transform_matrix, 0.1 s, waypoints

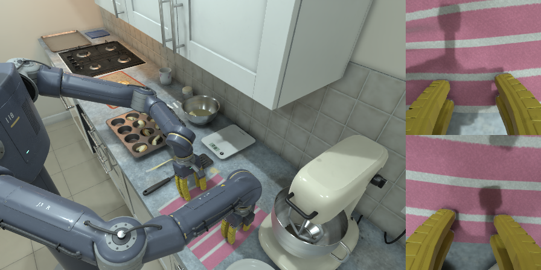R 733 -310 916, 0 0 -100, 86 52 0, 48. L 618 -123 919, 14 -23 -96, -86 -52 0, 56. Camera 538 -737 1719, 14 76 -64, 98 -18 1
right matrix: -0.518 0.856 -0.002 0.733 0.856 0.518 0.000 -0.310 0.001 -0.002 -1.000 0.916; gripper: 0.048
left matrix: 0.498 -0.857 0.136 0.618 -0.825 -0.516 -0.232 -0.123 0.269 0.004 -0.963 0.919; gripper: 0.056

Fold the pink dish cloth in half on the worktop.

right matrix: -0.522 0.853 -0.002 0.733 0.853 0.522 0.000 -0.310 0.000 -0.002 -1.000 0.907; gripper: 0.047
left matrix: 0.491 -0.861 0.136 0.618 -0.828 -0.509 -0.234 -0.123 0.271 0.002 -0.963 0.909; gripper: 0.055
